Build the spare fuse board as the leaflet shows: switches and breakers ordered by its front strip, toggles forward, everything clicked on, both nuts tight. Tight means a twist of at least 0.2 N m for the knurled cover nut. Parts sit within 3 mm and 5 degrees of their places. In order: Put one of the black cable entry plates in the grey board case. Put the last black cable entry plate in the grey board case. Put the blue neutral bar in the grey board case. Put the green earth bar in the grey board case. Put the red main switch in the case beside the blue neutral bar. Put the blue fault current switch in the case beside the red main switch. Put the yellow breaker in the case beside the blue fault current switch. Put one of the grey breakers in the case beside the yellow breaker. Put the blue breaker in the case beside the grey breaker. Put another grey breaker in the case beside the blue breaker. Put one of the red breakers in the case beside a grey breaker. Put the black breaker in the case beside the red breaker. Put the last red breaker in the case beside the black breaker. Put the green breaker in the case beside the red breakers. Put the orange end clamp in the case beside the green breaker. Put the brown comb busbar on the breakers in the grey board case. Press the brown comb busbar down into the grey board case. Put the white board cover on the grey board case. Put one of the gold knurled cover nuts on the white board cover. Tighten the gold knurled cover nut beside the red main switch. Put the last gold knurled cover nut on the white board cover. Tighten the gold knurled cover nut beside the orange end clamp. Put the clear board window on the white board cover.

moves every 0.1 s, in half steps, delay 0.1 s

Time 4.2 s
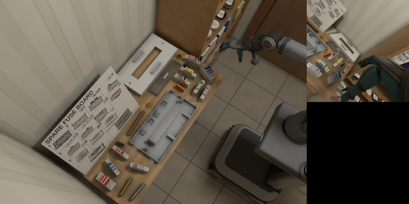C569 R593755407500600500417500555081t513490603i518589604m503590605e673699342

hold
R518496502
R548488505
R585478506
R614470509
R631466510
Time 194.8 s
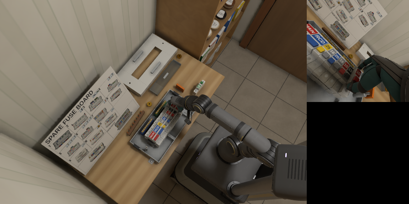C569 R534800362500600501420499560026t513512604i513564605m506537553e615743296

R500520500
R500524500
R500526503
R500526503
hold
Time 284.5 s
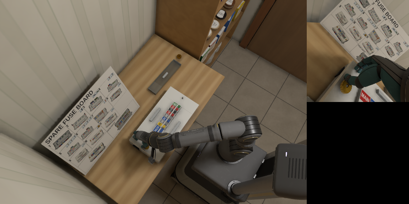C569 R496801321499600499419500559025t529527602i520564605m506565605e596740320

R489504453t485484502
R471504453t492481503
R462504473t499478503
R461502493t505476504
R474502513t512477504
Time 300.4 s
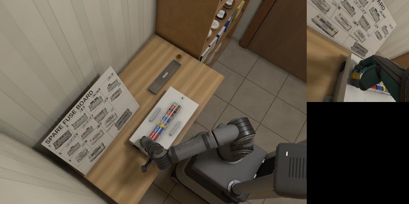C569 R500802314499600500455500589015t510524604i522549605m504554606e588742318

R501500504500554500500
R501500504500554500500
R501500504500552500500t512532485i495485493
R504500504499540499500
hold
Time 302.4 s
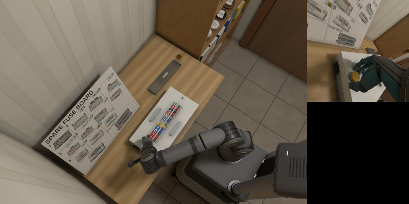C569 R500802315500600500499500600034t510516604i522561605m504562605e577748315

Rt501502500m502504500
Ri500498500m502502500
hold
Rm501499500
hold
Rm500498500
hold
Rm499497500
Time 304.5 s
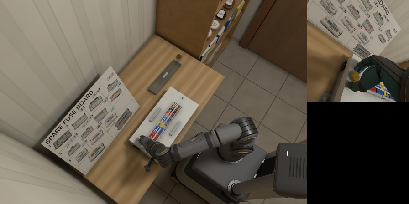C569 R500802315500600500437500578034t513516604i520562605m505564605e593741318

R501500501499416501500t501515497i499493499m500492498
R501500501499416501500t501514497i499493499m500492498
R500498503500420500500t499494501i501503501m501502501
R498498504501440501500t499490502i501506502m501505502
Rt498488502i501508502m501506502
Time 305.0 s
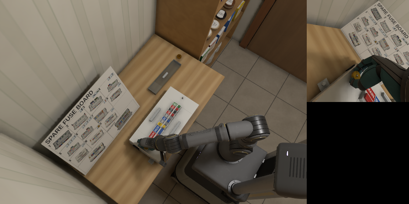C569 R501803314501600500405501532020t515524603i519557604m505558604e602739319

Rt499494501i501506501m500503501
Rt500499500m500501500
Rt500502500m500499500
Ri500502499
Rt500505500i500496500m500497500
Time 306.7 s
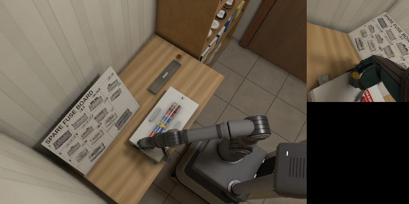C569 R500802314500600500402500517017t514524604i521552605m505554605e603739319

R500500503499540499500t501524491i498490496
R498500504500546500500
R498500504501548501500t503525490i497490496m500487494
R500500506501548501500t505528489i497489496m500485494
R500500506500548500500t507531486i497488495m499483492
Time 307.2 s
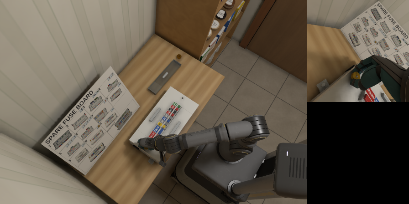C569 R500802314500600500408500540016t510524604i520551604m505554605e601739319

R501500507500548500500t508532486i498487495
R501500507500550500500t509532485m499482491
R502500509500550500500
R501500507500550500500
R501500507500550500500
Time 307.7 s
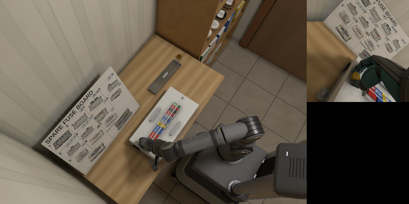C569 R500802314500600500425500566015t508524604i521549604m507555605e596740319

R501500507500550500500t513532486m495480491
R504500507500548500500t515532485i497490496
R504500507499536499500
Rt518532485m503483492
Ri496489495
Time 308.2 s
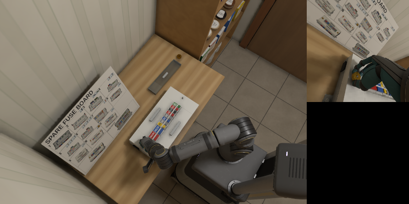C569 R500802314499600500448500586012t504526603i521548604m499553605e590742318

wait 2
Rt515525490i497491496m503485493
Rt506509498i499497499m502495498
Rt500499500i500501500m499500500
Rt500499500i500501500m499501500
Rt501498500i499502500m499502500
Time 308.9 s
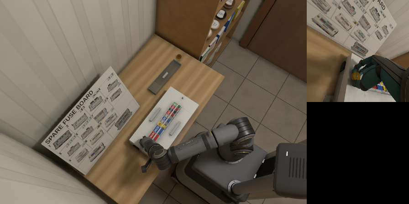C569 R500802314500600500452500588015t504525603i522549604m501555605e589742318

Rt501499500i499502500m499503500
Rt502495500i500506500m500507500
Rt505489500i500513500m501514500
Rt507490501i498513500m504515500
Rt506495501i498508501m505513500
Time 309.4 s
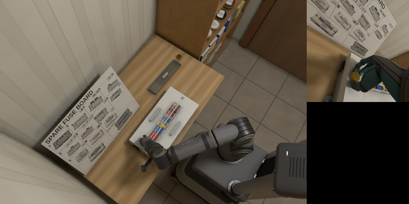C569 R500802315500600500452500588028t506519604i522557605m500561605e588742318

Ri498502500m507508499
Rt502501500
Rm501496500
Rm499498501
Rm498495501
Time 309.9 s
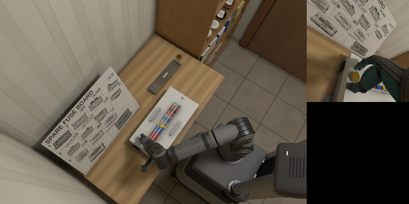C569 R500802315500600500452500588043t512514604i520564605m507573604e588742318

Rm499495500
Rm499495500
Rm500498500
Rt501512498i500494499m500496499
R500494503t502521495i499490498m500492498
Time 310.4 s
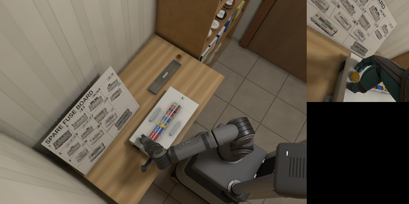C569 R500802315500600500452500588039t512514604i520564605m505567605e588742318

R501466504t502522495i499490499m500491498
R504436513t499491501i500505501m500501501
R512420546t499487502
R519432559500502500500
R516458547t500493501
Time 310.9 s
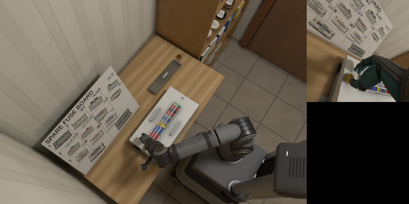C569 R501795316500600500453500588029t513520604i520561605m506563605e590741318

Rt500499500
hold
hold
hold
R504494513
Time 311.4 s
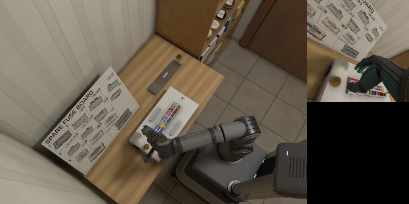C569 R503790322500600500453500588038t513514604i520564605m506564605e594740319

R509488527
R521484565
R534486599
R543490626500502500500
R548496638
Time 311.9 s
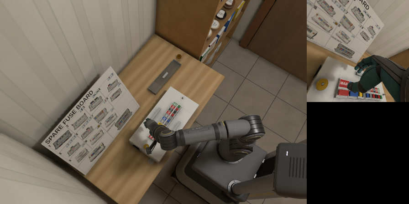C569 R506788332500600500453500588038t513514604i520564605m506564605e598740320

R549498642
R549498645500502500500
R549498645
R549500645500504500500
R549500645
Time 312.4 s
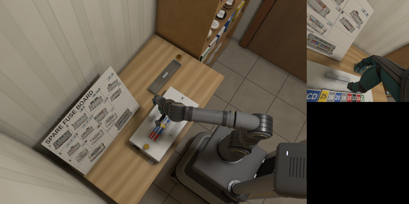C569 R516788360500600499454501589038t513514604i520564605m506564605e606739321

R549500645
R549500645
R549500645503502500500
R549498645
R550500644503504500500
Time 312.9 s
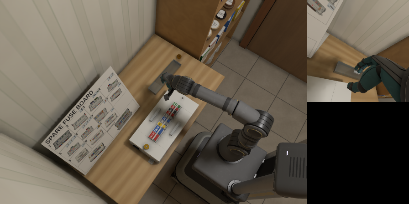C569 R526788390500600499456501590038t513514604i520564605m506564605e605739324

R550500644
R550500644
R549500645500502500500
R549500645
R549506645500502500500
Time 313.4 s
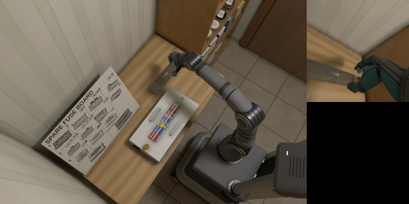C569 R535788416500600499457501590038t513514604i520564605m506564605e599740331

R548516641501502501500
R543542626
R535570603501502501500
R524594568
R513602535
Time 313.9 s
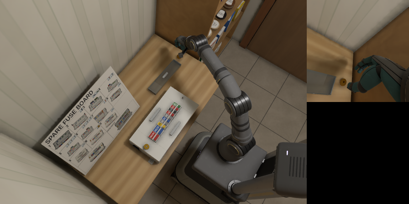C569 R543795440500600499458501591038t513514604i520564605m506565605e591747346

R507580513
hold
hold
hold
hold
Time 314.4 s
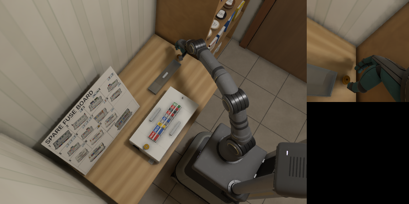C569 R545807443500600500459500591038t513514604i520564605m506565605e590749350

hold
R497522500
R497546500501502499500
R497562500
R499560501
R500542500
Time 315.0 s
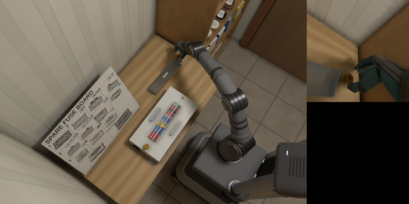C569 R544812443500600500459500591038t513514604i520564605m506565605e589750350

hold
hold
hold
hold
hold
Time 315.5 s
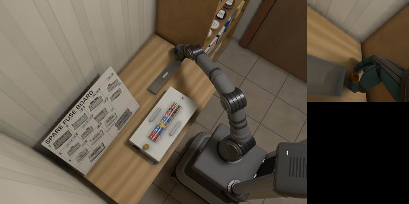C569 R544817443500600500459500591038t513514604i520564605m506565605e588750351

Rt500505500i500495500m500495500
hold
Rt500505500
Rt500504500i500495500m500495500
Rt500504500i500496500m500495500
Rt500504500i500496500
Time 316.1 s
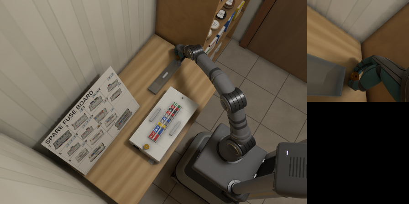C569 R544817443500600500459500591026t513519604i520558605m505558605e588750351

Rt500504500i500495500m500495500
Rt500504500m500495500
Rt500499500i500495500m500501500
Ri500497500m500501500
Rt500506499i500499500m500497499
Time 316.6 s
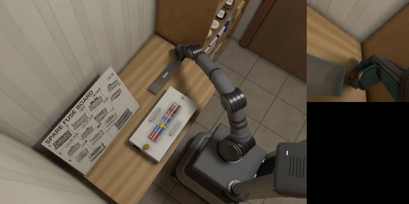C569 R544817443500600500459500591021t513521605i520553606m506555606e588750351

Rt501512497i499498499m500494498
Rt501510498m500495499
Ri499497499
R501484501t500508498i500496499m499495498
R501454501
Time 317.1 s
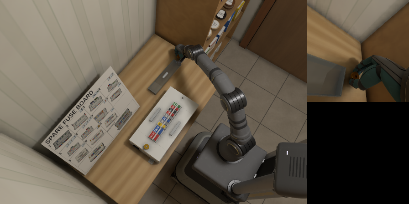C569 R544817443500600500459500591018t513523604i519553605m506555606e588750351

R500416503
R499384501
R499372487500496500500
R499376460500488500500
R500398426500480500500
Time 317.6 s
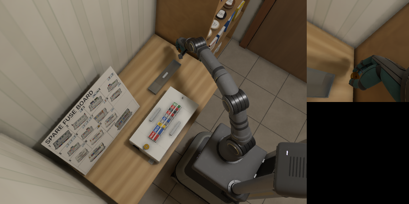C569 R544800443500600500459500591018t513523604i520552605m505554605e590749349

R500430394500474500500
R501460371500472500500
R500480358500470500500t500510497m500494498
R501492353497470500500t500512497i499496498
R502498351499470499500i499495498
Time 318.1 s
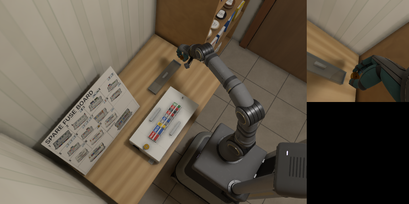C569 R544788421500600501444499583018t513523604i520552605m505554605e600741335

R502502351499470499500
R502504351499468499500
R501508353497468500500m500493497
R499518354497468500500
R500532370497472500500
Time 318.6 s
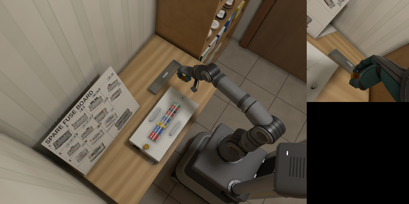C569 R544788392500600501428499569017t513523604i520552605m505554605e615739318

R500548400499476499500
R501548436499482499500
R500536467
hold
hold
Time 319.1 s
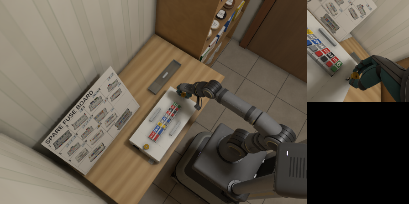C569 R544796376500600501419499559017t513523604i520552605m505554605e624741310

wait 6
R499500501
hold
hold
R497502500507500496500
R496504498513502493500
R496508498513502493500
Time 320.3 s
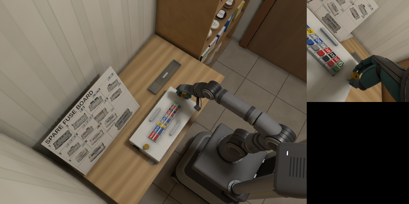C569 R544796375501600502419500559017t513523604i520552605m505554605e624741310

R497510497
R500512500
R500514500
R499516501
R499516501
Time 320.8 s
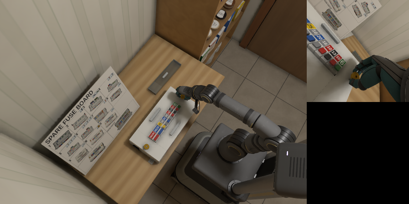C569 R544799375503600507419499559017t513523604i520552605m505554605e624741308

R499516501
R500512503
hold
hold
hold
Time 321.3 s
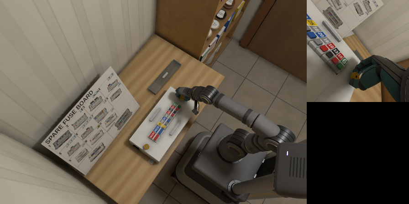C569 R544801375503600507419499559019t513522605i520552605m505555606e624741309

R499502501t500509498i499497499m500495498
Rt500503500i500499500m500498500
Rt500499500i500501500m500501500
Rt500499500
Rt500498500i500502500m500502500
Rt500498500i500503500m500503500
Rt500495500i500507500m500506500
Rt500493500i500510501m500508500
hold
Rt500497500i500505500
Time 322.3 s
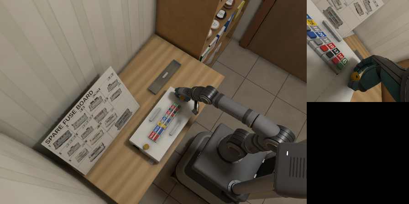C569 R544801375503600507419499559035t513515605i520562606m505563605e624741309

hold
hold
Ri500501500
R501500504493498504500
R502498509486498508500
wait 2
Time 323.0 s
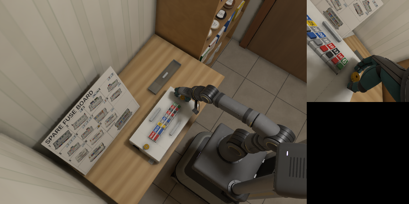C569 R544801375501600503419499559038t513514605i520565605m505564605e624741310

R501500504496500501500
R500500503
hold
hold
R491500508
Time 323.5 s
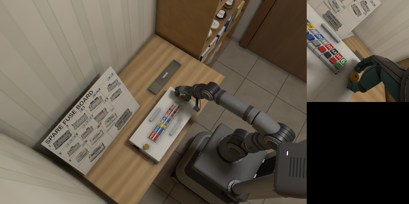C569 R544801376500600500419500559038t513514605i520565605m505564605e624741311

R481500512
R469500501
R462498488
R456498494
R456500511
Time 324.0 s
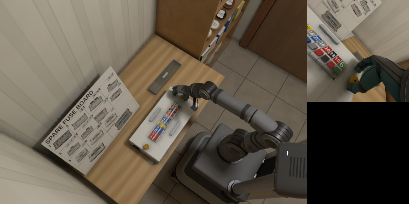C569 R541801376500600500419500559041t512510605i520565605m505564605e621740313

R472500531t500505499
R494500544
R518500546t498504499
R535502544t495502500
R546502523t492499500
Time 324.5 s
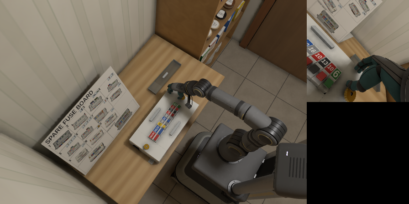C569 R536801380500600500419500559035t519517604i520565605m505564605e616739316

R547504498t491494501
R529502473t494492501
R509502459t497490501
R484500455t499493501
R468500459t503495501
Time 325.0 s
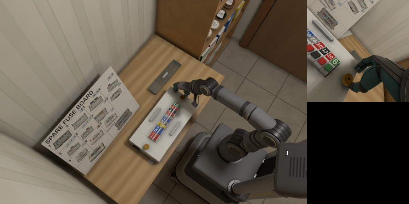C569 R542801380500600500419500559036t507515604i520565605m505564605e620740314

R457500480t506498501
R456500505t508502500
R470500530t507506500
R492500545t505509500
R515500549t501510500
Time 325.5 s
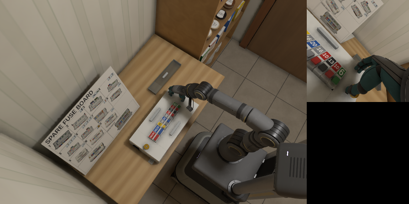C569 R536801377500600500419500559046t514505605i520565605m505564605e618739315

R533500545t497510499
R544502527t491509499
R548502505t486503500
R534504477t486495501
R510504458t489489502
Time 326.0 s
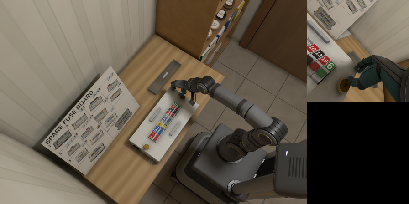C569 R540801383500600500419500559026t518526602i520565605m505564605e618739315

R484502453t494487502
R468502456t499487502
R457502477t507490501
R455502501t512497501
R469502528t513504501
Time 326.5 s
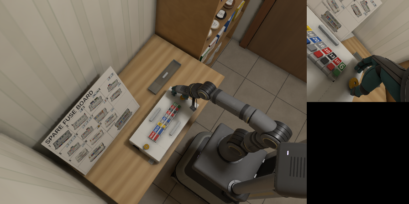C569 R539801376500600500419500559046t502506603i520565605m505564605e620740313

R491500543t509509501
R513500550t504512500
R531500545t498514500
R541500527t492513500
R546502506t485511500
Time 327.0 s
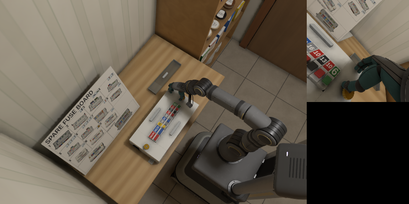C569 R537801381500600500419500559043t529509604i520565605m505564605e616739316

R535502485t479505501
R517502468t478495502
R493504457t482484503
R478504458t484477504
R467504476t489470505
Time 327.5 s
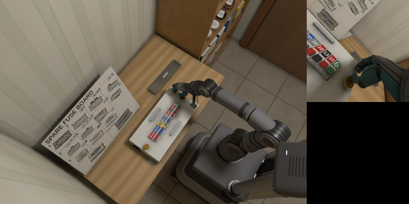C569 R541801379499600500419499559015t514537599i520565605m505564605e620740313

R465504500t493466505
R481506523t498464503
R500508538t502466501
R522510545t504470500
R538510541t504473499
